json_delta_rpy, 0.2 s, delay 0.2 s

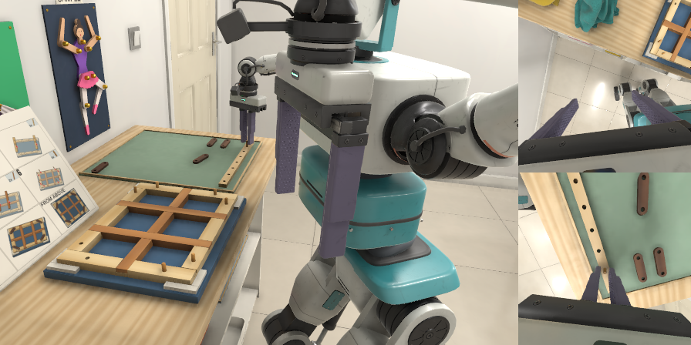R 115 -638 44, -1 0 -100, 60 -80 0, 19. L 300 322 313, 0 0 -100, 0 -100 0, 128. Base. Camera 467 687 537, -26 -87 -41, -96 28 3

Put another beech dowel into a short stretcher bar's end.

{"right": {"position": {"x": -0.3, "y": 0.0, "z": -0.2}, "grip": 0.00}}
